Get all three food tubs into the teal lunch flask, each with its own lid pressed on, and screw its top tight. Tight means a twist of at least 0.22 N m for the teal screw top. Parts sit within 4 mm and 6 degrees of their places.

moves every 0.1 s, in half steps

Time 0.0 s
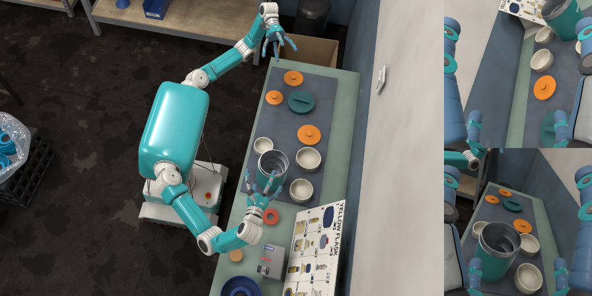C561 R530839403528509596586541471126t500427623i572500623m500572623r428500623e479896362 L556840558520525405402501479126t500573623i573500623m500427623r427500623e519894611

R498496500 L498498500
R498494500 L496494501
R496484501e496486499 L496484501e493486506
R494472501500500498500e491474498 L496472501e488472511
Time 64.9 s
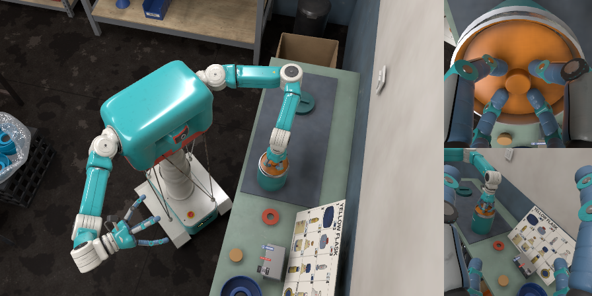C561 R441787349584509554546541421126t500427623i572500623m500572623r428500623e372839357 L547888444500600500589501546037t500525622i524500622m500475622r475500622e563832515

Lt500511501i508500501m500489501r489500501
Lt500507501i506500501r492500501
L500488502t500502500i501500500m500499500r499500500
L501466504t500492498i489500497m500512497r511500497
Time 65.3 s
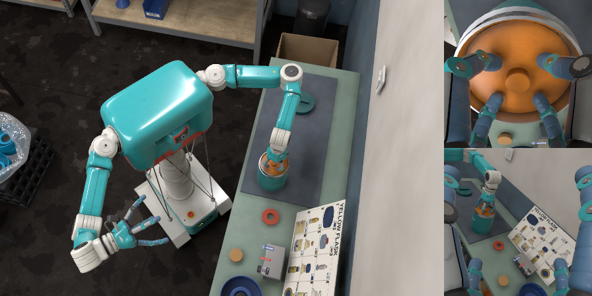C561 R441787349584509554546541421126t500427623i572500623m500572623r428500623e372839357 L547886445499600500589501546050t500532623i529500623m500468623r469500623e563832516

L505448515t500482495i476500491m500525491r525500491
L514446540t500476490i468500483m500533483r533500483
L525458564t500505502i510500503m500493503r492500503
L533480585i520500508
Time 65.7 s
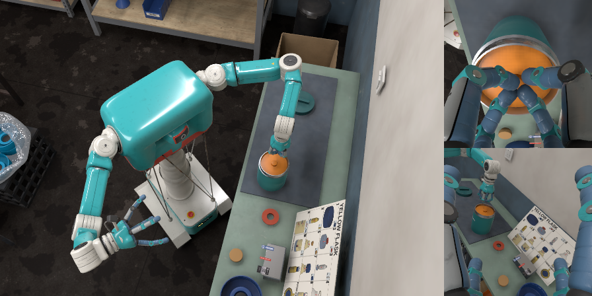C561 R441786349584509554546541421126t500427623i572500623m500572623r428500623e372838357 L552877455500600499589501546020t500519619i513500618m500486618r486500618e562827524

L536500597
L539510600t500505502
L539516600
L538520598
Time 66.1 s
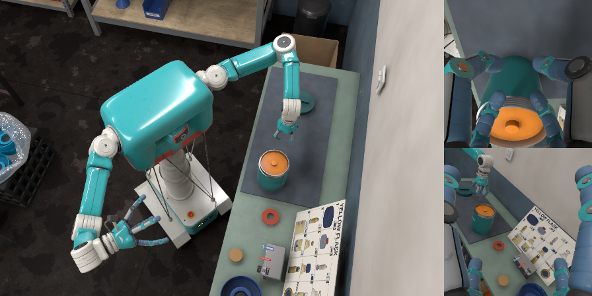C561 R441787349584509554546541421126t500427623i572500623m500572623r428500623e372839357 L561880477500600500589501546043t500529623i528500623m500472623r472500623e558822547

L538524596
L538526596
L538528596
L537530594
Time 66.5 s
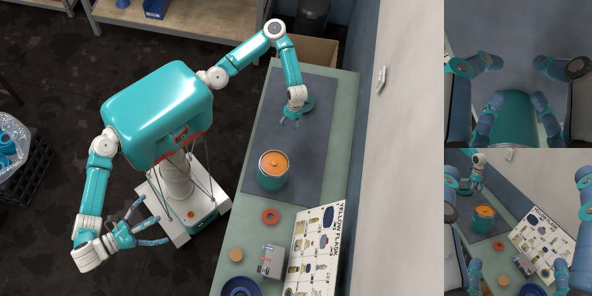C561 R441786349584509554546541421126t500427623i572500623m500572623r428500623e372839357 L569887498500600500589500546043t500529623i528500623m500472623r471500623e548816563

L537532594
L539534594
L539536592
L537536593
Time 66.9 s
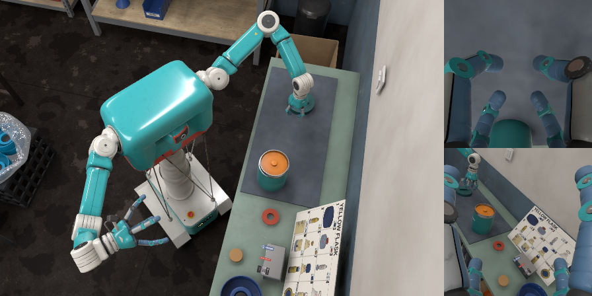C561 R441786349584509554546541421126t500427623i572500623m500572623r428500623e372839357 L578896518499600500589501546043t500529623i528500623m500472623r471500623e540810570

L537538593498500498500
L537540593
L537540591e497506507
L536542589e503514505
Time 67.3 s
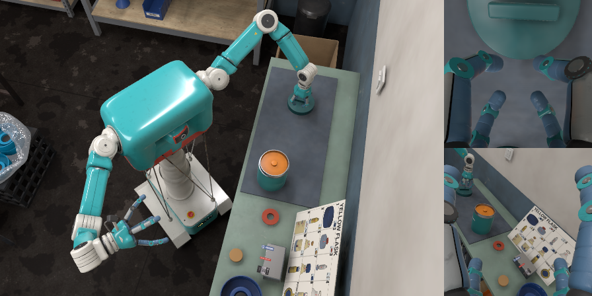C561 R441786349584509554546541421126t500427623i572500623m500572623r428500623e372839357 L585904536500600499589501546043t500528623i528500623m500472623r471500623e537809572

L532542577
L522538557
L511528534
L506512517
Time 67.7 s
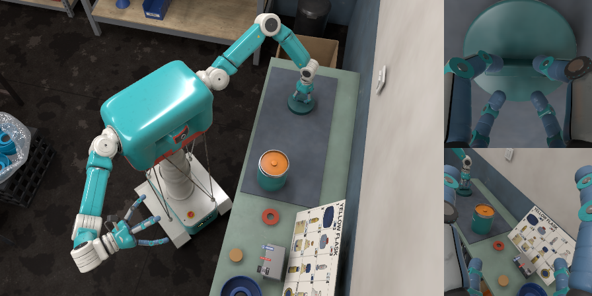C561 R441787349584510554546541421126t500427623i572500623m500572623r428500623e372839357 L591913550500600499589501545043t500528623i528500623m500472623r471500623e540812572

hold
hold
hold
hold
L498496498
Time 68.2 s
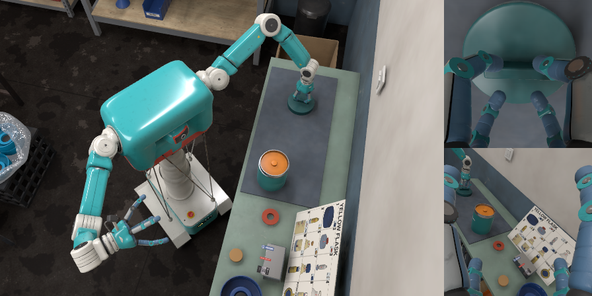C561 R441787349584509554546541421126t500427623i572500623m500572623r428500623e372839357 L591913550500600499589500546043t500528623i528500623m500472623r471500623e540812572

hold
hold
L500498500
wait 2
L500502500500508500500t500503500i503500500m500496500r497500500
L502508498500516500500
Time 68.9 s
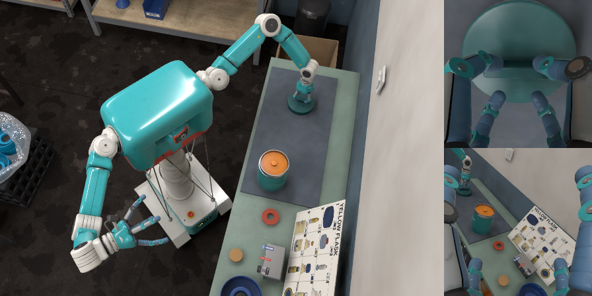C561 R441786349584509554546541421126t500427623i572500623m500572623r428500623e372839357 L591914549500600499590500543044t500529623i529500623m500471623r471500623e540813571

L502516498500516500500i503500500m500497500
L500522500500510500500
L500520502
L500514500
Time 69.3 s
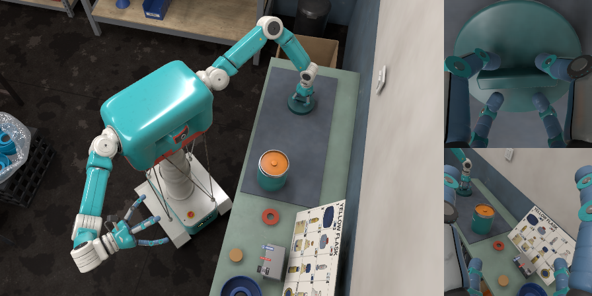C561 R441787349584509554546541421126t500427623i572500623m500572623r428500623e372839357 L591918549499600499593501536049t500531623i532500623m500468623r468500623e542815570

L500506500
hold
hold
Lt500496500i496500500m500504500r503500500
Lt500495500i495500500m500505500r504500500
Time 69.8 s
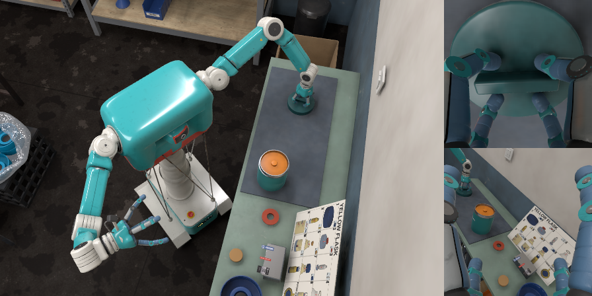C561 R441787349584509554546541421126t500427623i572500623m500572623r428500623e372839357 L591920549500600499593501536046t500529623i530500623m500470623r470500623e543816570

Lt500495500i495500500m500505500r504500500
Lt500495500i495500500m500505500r504500500
Lt500495500i495500500m500505500r504500500
Lt500495500i495500500m500505500r504500500
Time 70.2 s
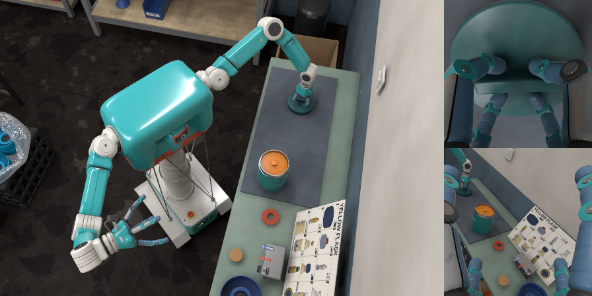C561 R441787349584509554546541421126t500427623i572500623m500572623r428500623e372839357 L591920549500600499593501536034t500523623i524500623m500476623r474500623e543816570

Lt500495500i495500500m500505500r504500500
Lt500495500i495500500m500505500r504500500
Lt500495500i495500500m500505500r504500500
Lt500501500i495500500m500501500r504500500
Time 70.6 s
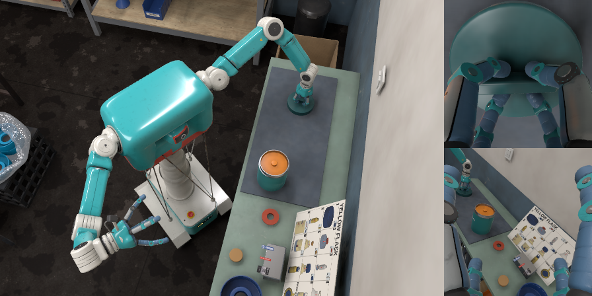C561 R441787349584509554546541421126t500427623i572500623m500572623r428500623e372839357 L591920549500600499593501536026t500519624i519500623m500479624r479500623e543816570

L498494500t500501499i495500500m500500499r504500500
L497478495i494500500r504500500
L493460485500498500500i500500499r505500500
L485442466500492500500t500490496i485500492m500516494r513500494
